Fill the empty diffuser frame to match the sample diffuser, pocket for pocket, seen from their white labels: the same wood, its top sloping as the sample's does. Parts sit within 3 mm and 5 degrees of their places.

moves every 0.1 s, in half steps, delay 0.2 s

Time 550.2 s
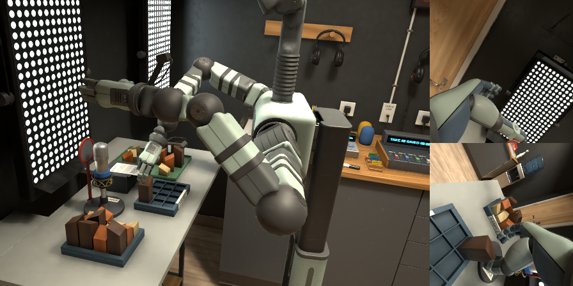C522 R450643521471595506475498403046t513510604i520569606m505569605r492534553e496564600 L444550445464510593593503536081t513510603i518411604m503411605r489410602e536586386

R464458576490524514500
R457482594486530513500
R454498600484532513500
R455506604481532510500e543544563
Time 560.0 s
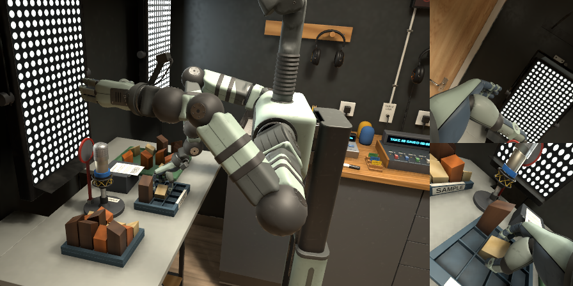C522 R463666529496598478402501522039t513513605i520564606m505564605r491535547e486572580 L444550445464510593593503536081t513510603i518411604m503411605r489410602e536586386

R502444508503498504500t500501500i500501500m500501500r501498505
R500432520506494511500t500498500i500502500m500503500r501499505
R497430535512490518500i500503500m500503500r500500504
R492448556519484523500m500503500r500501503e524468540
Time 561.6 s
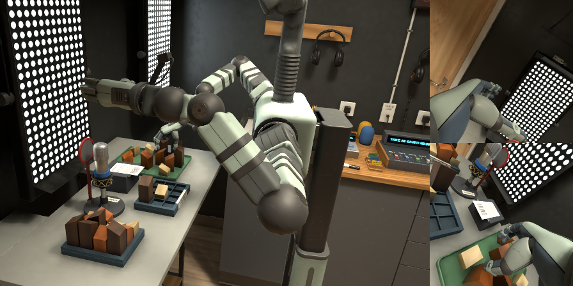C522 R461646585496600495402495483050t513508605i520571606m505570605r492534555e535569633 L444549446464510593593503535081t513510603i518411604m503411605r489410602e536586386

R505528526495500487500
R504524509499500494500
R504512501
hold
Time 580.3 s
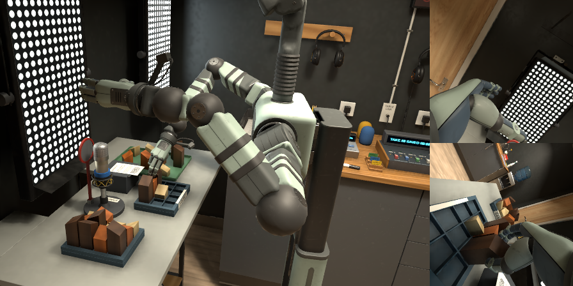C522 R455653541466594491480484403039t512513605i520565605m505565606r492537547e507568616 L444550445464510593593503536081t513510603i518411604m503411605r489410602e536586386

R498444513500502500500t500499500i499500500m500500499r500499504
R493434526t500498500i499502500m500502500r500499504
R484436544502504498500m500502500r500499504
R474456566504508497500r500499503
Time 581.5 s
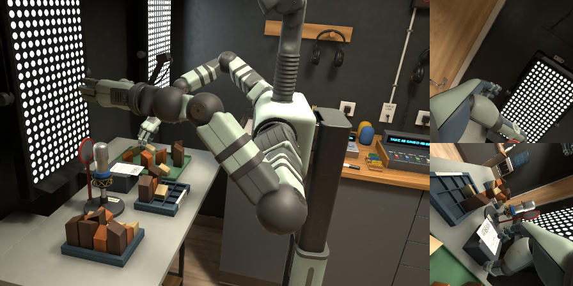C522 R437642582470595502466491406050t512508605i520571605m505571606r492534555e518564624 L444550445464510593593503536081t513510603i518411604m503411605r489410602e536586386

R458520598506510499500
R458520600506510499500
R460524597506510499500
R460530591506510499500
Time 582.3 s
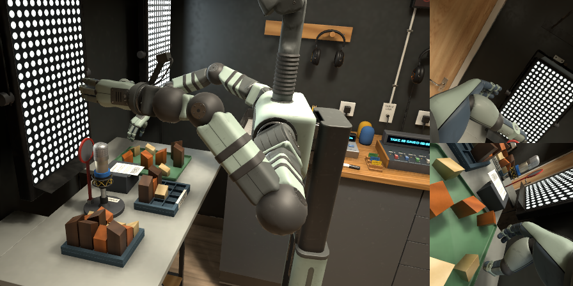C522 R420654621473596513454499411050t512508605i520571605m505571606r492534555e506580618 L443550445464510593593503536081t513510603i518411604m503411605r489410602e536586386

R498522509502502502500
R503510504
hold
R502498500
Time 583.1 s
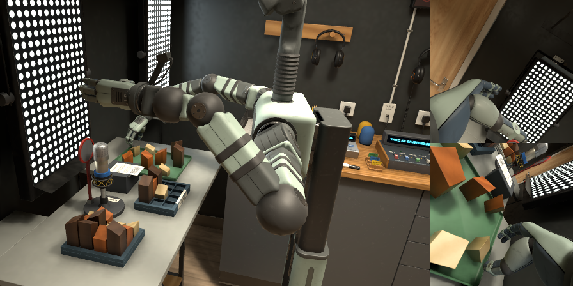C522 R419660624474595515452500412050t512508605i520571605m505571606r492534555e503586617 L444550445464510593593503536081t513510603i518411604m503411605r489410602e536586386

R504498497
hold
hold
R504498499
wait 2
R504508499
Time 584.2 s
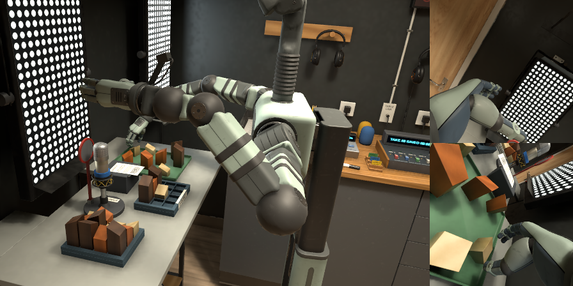C522 R419664624473595515452500412050t512508605i520571605m505571606r492534555e503589616 L444550445464510593593503536081t513510603i518411604m503411605r489410602e536586386

R504526499t500508500i500492500m500491500
R504512499t500510500m500495500
Rt500504500i500495500m500494500
Rt500500499i500499500m500499500
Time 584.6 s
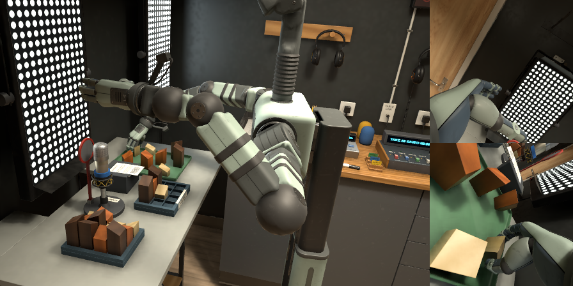C522 R419670624474595516452501412037t512515605i520564606m505564606r492534555e502593615 L444550445464510593593503536081t513510603i518411604m503411605r489410602e536586386

Rt501505499i500497500m500496499r500500499
Rt501513498i500495499m500494498r500500498
Rt501516497i500493498m500492497r500500497
hold
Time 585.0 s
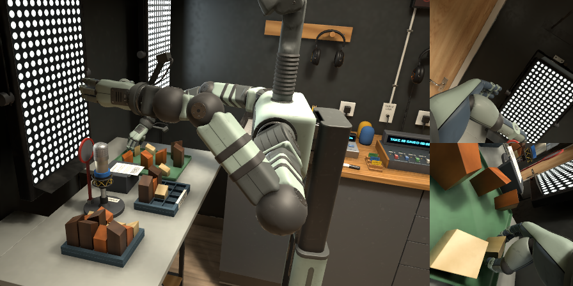C522 R419670624474595516452501412034t513515604i520562606m505562605r492534554e502593615 L444550445464510593593503536081t513510603i518411604m503411605r489410602e536586386

R504492497t501516497i499492499m499491498r500500498
R507484495500498502500i499492499r500500498
R515468485r500500498
R523454473498498500500r500500498
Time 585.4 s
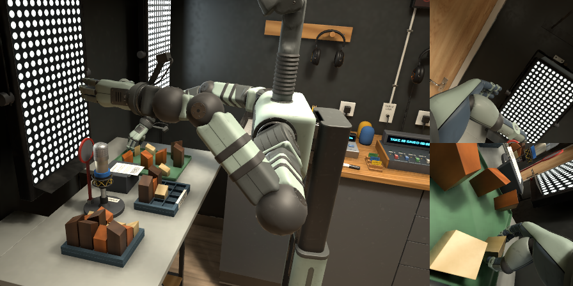C522 R420668623473595515452501412033t513516605i520562605m505562605r492534551e502592616 L443550445464510593593503536081t513510603i518411604m503411605r489410602e536586386

R535438459498496500500e532428527
R545432449500494500500r500501498e542426529
R552432439500494500500
R554442433500492498500
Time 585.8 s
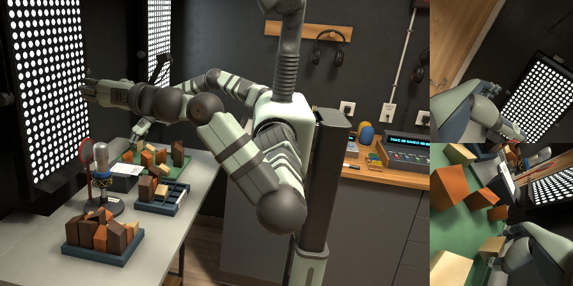C522 R427655613472595514455500411033t513516605i520562605m505561605r492534549e510576622 L444549445464510593593503535081t513510603i518411604m503411605r489410602e536586386

R559458428500492498500r500501499
R561474423500492498500
R564492421500492498500
R566506418498492500500
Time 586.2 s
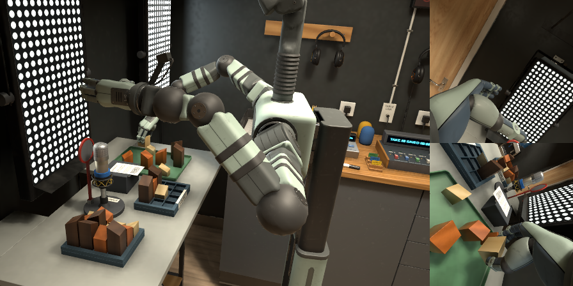C522 R439647597472595513460501408033t513516605i520562605m505561605r492535548e520565625 L444550445464510593593503535081t513510603i518411604m503411605r489410602e536586386

R568514418498492500500e518500511
R567516416500490500500e509504506
R568518418500490498500
R568518418500492498500
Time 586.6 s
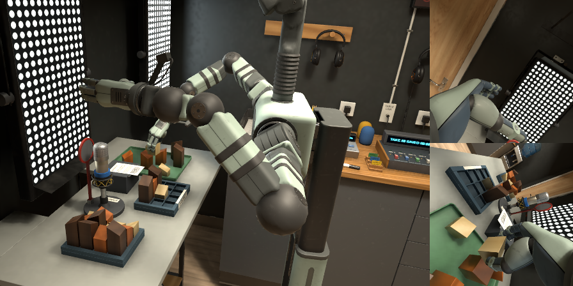C522 R451650582471595511465501406033t513516605i520562605m505561605r492535548e524564627 L444550445464510593593503535081t513510603i518411604m503411605r489410602e536586386

R565516416498492500500
R567518416498492500500
R568520418500492500500t500516496r500501499
R564518421500492500500
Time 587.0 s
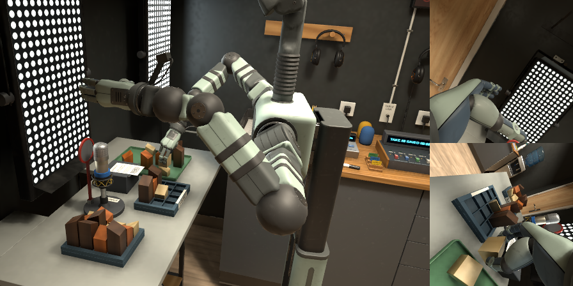C522 R467655561471595509471500404033t513516605i520562605m505561605r492536548e522564626 L444550445464510593593503536081t513510603i518411604m503411605r489410602e536586386

R558518430500492500500
R548516442498492500500
R535514461
R522510477
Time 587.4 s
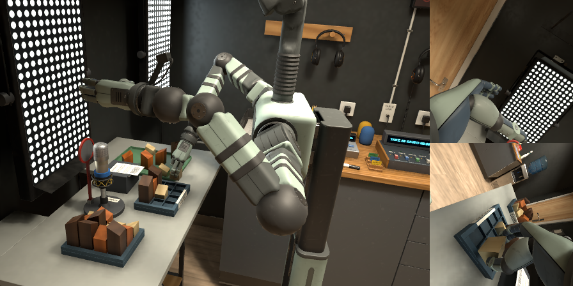C522 R477658548471595507476500403033t512516604i520562605m505562606r492536547e513565620 L444550445464510593593503536081t513510603i518411604m503411605r489410602e536586386

R511504492500498500500
hold
hold
R502500502
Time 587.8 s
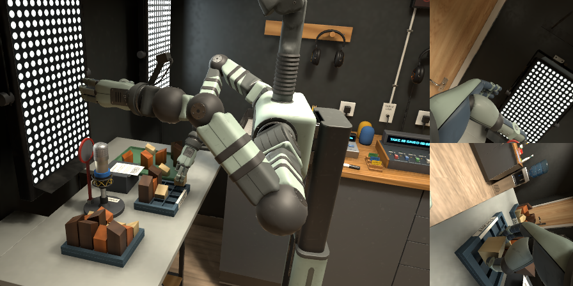C522 R480659545471595507478500403033t512516604i520562605m505562606r492536547e510566618 L444550445464510593593503536081t513510603i518411604m503411605r489410602e536586386

hold
R502506502500500502500
R501514504
R501518504499500504500
R503518504
R502518502
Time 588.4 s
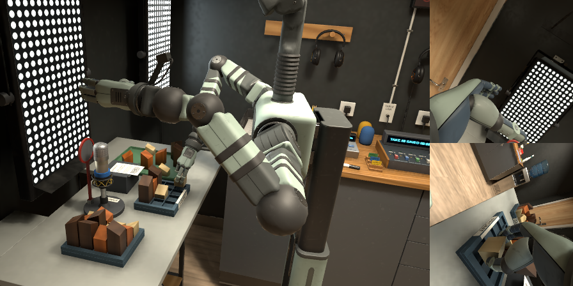C522 R480662545469595507478500403033t512516604i520562605m505562606r492536547e510568619 L444550445464510593593503536081t513510603i518411604m503411605r489410602e536586386

R502516502
R502514500
R500512500
hold
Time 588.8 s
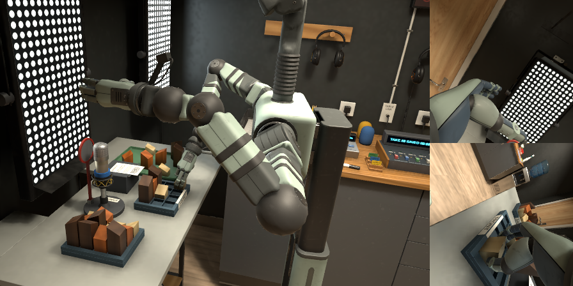C522 R480666545469595507477499403033t512516604i520562605m505561606r492536547e508572619 L444550445464510593593503536081t513510603i518411604m503411605r489410602e536586386

hold
R502500502t501512498i499495499m501494498
Rt500504500i500498500m500498500
Rt500499500i500501500m499500500
Rm499501500
Ri500501500
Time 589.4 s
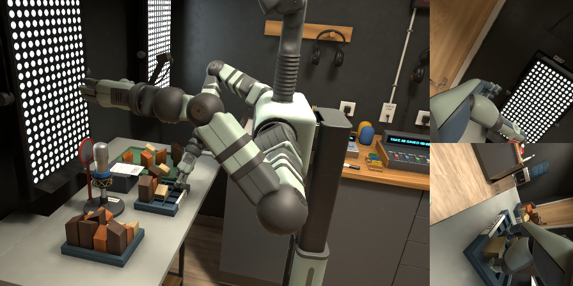C522 R480666545469595506478499403036t512513604i520562605m504562606r492536547e508572619 L444550445464510593593503536081t513510603i518411604m503411605r489410602e536586386

R502498502t500499500i500501500m500501500
R502492502t500497500i500503500m500503500
R502486502t500495500i500506500m501507500r500499502e507494505
R503468504t501497500i500505500m501505500r500498505e515480505
R499448506t501501500i500501500m501501500r500498505e523460506
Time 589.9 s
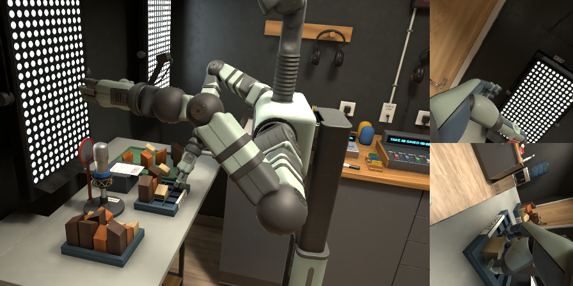C522 R480665545469595506477499403042t512511604i520566605m505566606r492536547e509571619 L444550445464510593593503536081t513510603i518411604m503411605r489410602e536586386

R491436518t501498500i500503500m500502500r500499505e537452511
R484438534r500499504e548458519
R472454554t500498500e554476526
R458474569500500498500r500500502e548496527
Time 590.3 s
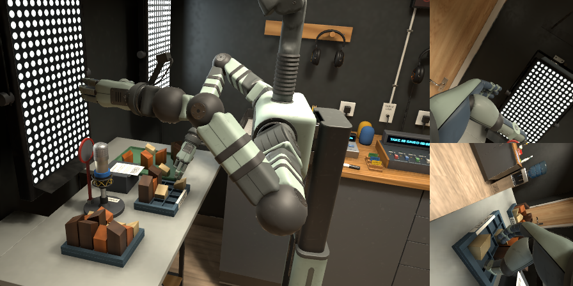C522 R477652550468595506478499403049t513508604i520570605m505570606r492534554e517563622 L444550445464510593593503535081t513510603i518411604m503411605r489410602e536586386

R450492581e537508525
R447504585e526512519
R452514580502500498500e513516514
R457518571e502518508
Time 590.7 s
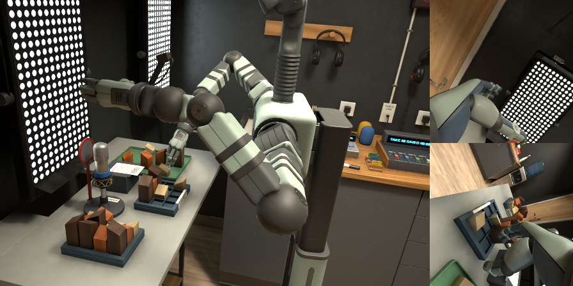C522 R467650565469595506478499403049t513508604i520570605m505570606r492534555e526563628 L444550445464510593593503535081t513510603i518411604m503411605r489410602e536586386

R468524555e492516502
R479532539
R490530520
R497522507
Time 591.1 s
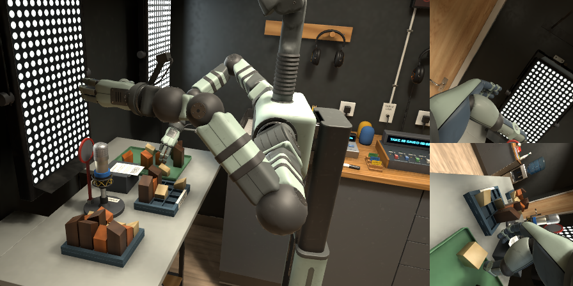C522 R460656577471595507478500403049t513508604i520570605m505570606r492534555e525567629 L444550445464510593593503536081t513510603i518411604m503411605r489410602e536586386

hold
R502502500
hold
hold
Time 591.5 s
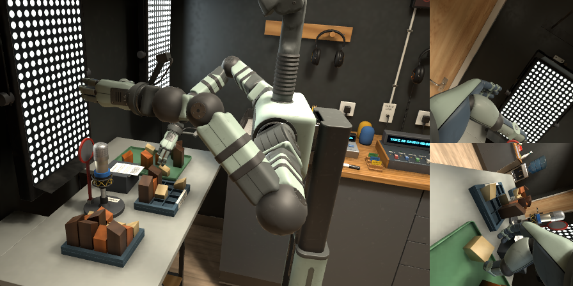C522 R459659578470595507478500403049t513508604i520570605m505570606r492534555e524568628 L444550445464510593593503536081t513510603i518411604m503411605r489410602e536586386

R502508500
R502520502
R502532502
R502540502t500503500i500499500m500498500
R502534502t500506500i500495500m500494500
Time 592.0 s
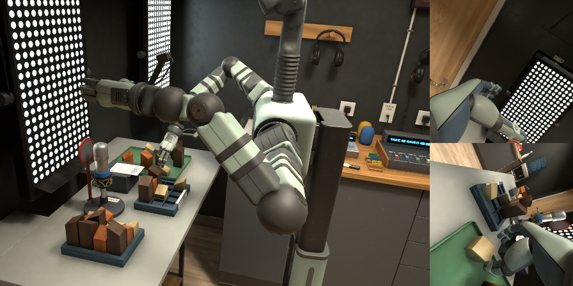C522 R459662578471595507478500403049t513508604i520570605m505570606r492534555e522570628 L444550445464510593593503536081t513510603i518411604m503411605r489410602e536586386

R502522500i500492500
R502510500t500505500i500495500m500494499
Rt500504500i500495500m500494500
Rt500504500i500496500m500496500
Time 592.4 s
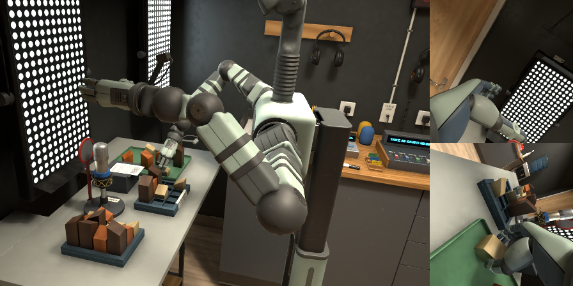C522 R459669578471595507478500403039t513513604i520565605m505565606r492534555e519573627 L443550445464510593593503536081t513510603i518411604m503411605r489410602e536586386

Rt500502500i500499500m500499500
Rt500509498i500497499m500497498r500500498
Rt501515497i500494498m500494497
Rt501515497m500493498r500500497
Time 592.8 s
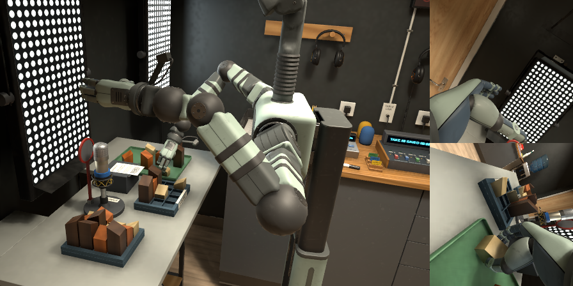C522 R459669578470595507478500403036t513514605i520562606m505562606r492534555e519573627 L444550445464510593593503536081t513510603i518411604m503411605r489410602e536586386

Rt501515497i499492499m500492498
R502496502r500500498
R502488502r500500498
R504480499r500500498
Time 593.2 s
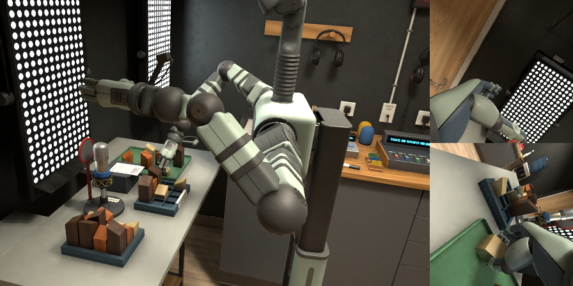C522 R459669578470595507478500403033t513516604i520562605m505562605r492534552e519573627 L444550445464510593593503536081t513510603i518411604m503411605r489410602e536586386

R504472497
R506464489498500502500r500500498
R511454473494500503500
R516446456491498504500
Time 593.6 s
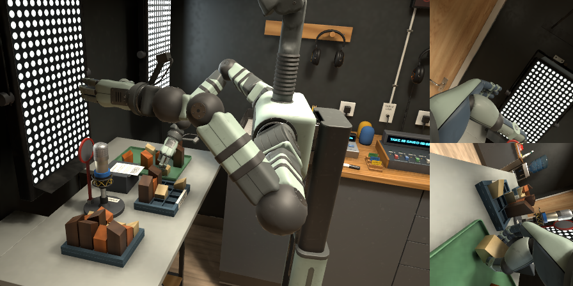C522 R459664578470595507478500403033t513516604i520562605m505562605r492534550e522570628 L444550445464510593593503536081t513510603i518411604m503411605r489410602e536586386

R521438437489498504500r500501498
R524434422489498504500e506482497
R526434414490498502500e496478491
R528446411494500501500
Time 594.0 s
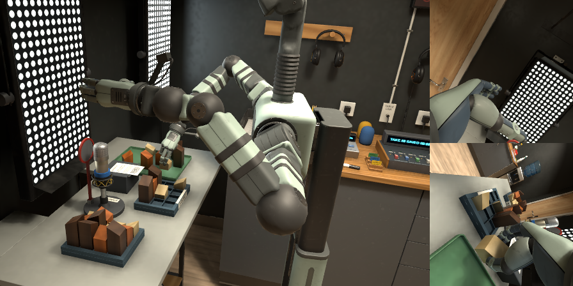C522 R462652566467595500479493403033t513516604i520562605m505562605r492535548e525566628 L444550445464510593593503535081t513510603i518411604m503411605r489410602e536586386

R529462407r500501499
R528482403504500499500
R528506401507500497500
R527524405511502496500
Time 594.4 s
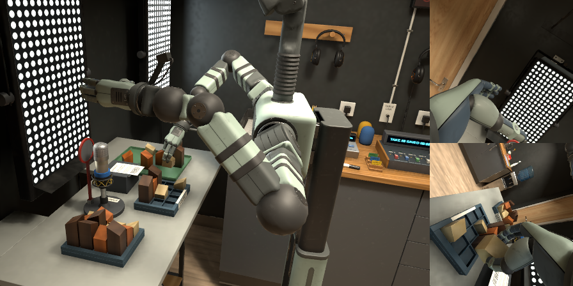C522 R468642546467594497479489403033t513516604i520562605m505562605r492536547e517558620 L444550445464510593593503536081t513510603i518411604m503411605r489410602e536586386

R523532418511502496500
R517530442510502498500
R512522469506502499500
R508512488
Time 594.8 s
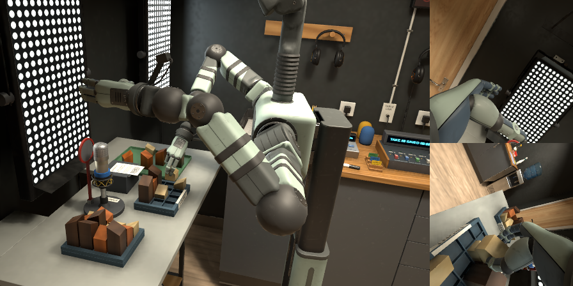C522 R472647527470595505478498403033t513516604i520562605m505562605r492536546e501554601 L443550445464510593593503536081t513510603i518411604m503411605r489410602e536586386

R504506499
hold
hold
hold
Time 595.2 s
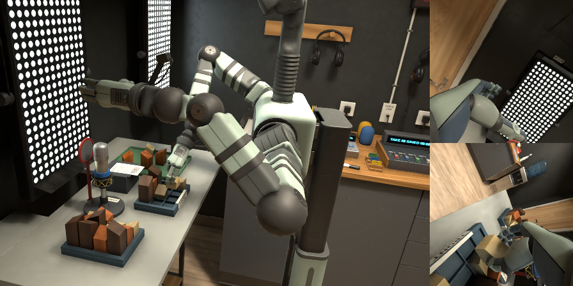C522 R473650525470595507477500403033t513516604i520562605m505562605r492536546e499555598 L444549446464510593593503536081t513510603i518411604m503411605r489410602e536586386

hold
hold
R501500506
hold
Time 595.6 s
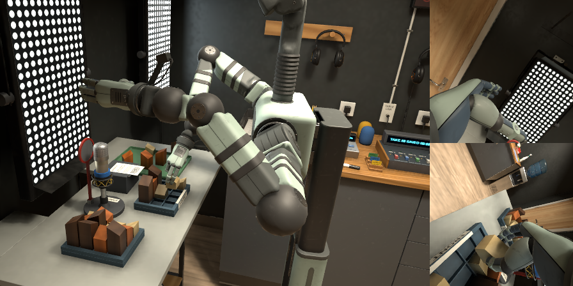C522 R473650524470595507477500403033t513516604i520562605m505562605r492536546e499555598 L444550445464510593593503536081t513510603i518411604m503411605r489410602e536586386

hold
hold
hold
R502506502500500498500
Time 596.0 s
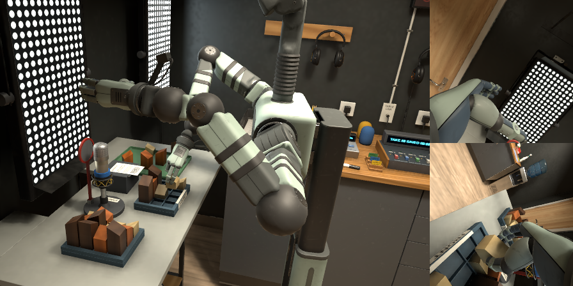C522 R473650525470595507477500403033t513516604i520562605m505562605r492536546e499555598 L444550445464510593593503535081t513510603i518411604m503411605r489410602e536586386

R502516502499500496500
R502534502499500496500e484534501
R502548502499500496500
R501546504
R501534504
